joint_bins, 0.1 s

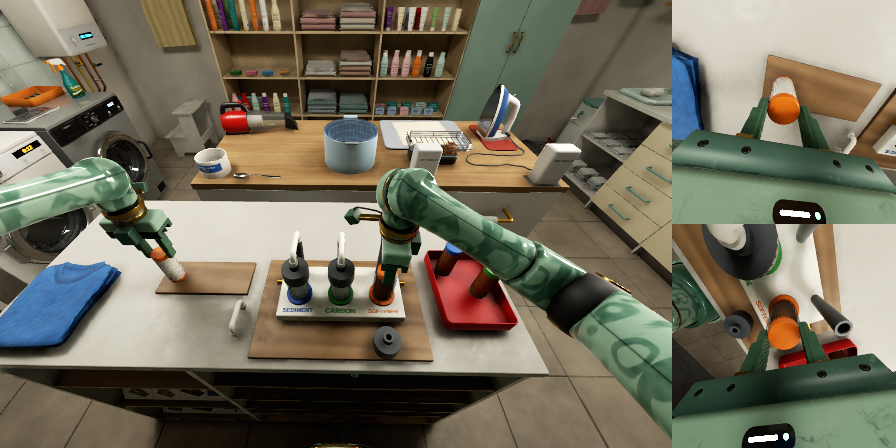R joints 57 24 -58 103 114 -142 -144, 435 -108 139, 0 -1 -100, 99 -13 0, 41. L joints 84 59 -96 78 115 -90 45, 499 430 115, 0 0 -100, 0 -100 0, 42. Torso joints 411. Base. Head 0 45. Camera 124 1 591, 71 0 -71, 1 -100 0

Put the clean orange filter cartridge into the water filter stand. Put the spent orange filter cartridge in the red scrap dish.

128 128 128 129 127 128 129 13 128 128 128 128 128 128 128 24 128 128 128 128 128 128
